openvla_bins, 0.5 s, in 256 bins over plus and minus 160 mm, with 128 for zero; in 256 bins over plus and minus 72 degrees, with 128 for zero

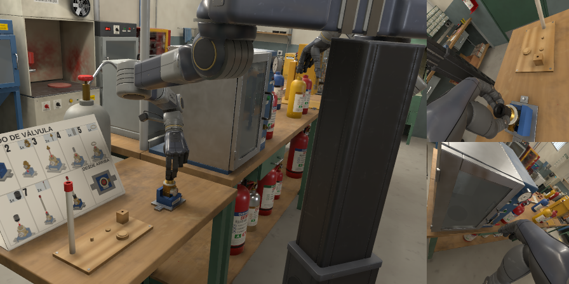R 355 -260 1302, -8 95 32, -36 -32 88, 96, tips 15 -12 123, 21 106 124, 4 106 125, -13 107 122, -28 104 102. L -144 103 1167, -7 94 32, -23 -33 91, 19, tips 21 -29 124, 24 -64 125, 6 -61 125, -10 -40 58, -21 -41 52. Base. Camera 596, 8 -94 -32

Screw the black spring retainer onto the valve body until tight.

128 128 128 128 128 128 255 128 128 128 128 128 128 128 128 128 128 128 128 128 128 128 128 127 127 128 128 128 90 132 150 134 129 114 131 128 113 131 128 129 131 128 129 130 128 128 128
